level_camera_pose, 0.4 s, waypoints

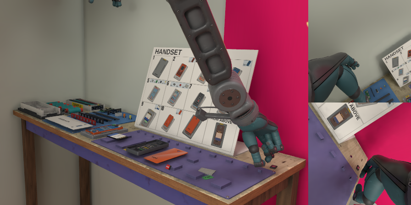R 270 274 702, 30 92 -24, 65 -1 76, 10, tips 17 29 106, 18 65 108, 6 44 74, -10 40 66. L -177 -149 1178, 0 100 0, -73 0 -69, 96, tips 15 12 123, 21 -106 124, 4 -106 125, -13 -107 122. Base. Camera 296, 0 18 98, 100 -2 0
R568569425530592476565499576010t500500500i500500500m500500500r500500500 L456463545500600500427500431096t500500500i500500500m500500500r500500500 B500500500

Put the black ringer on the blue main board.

R580571436533591474565498576010
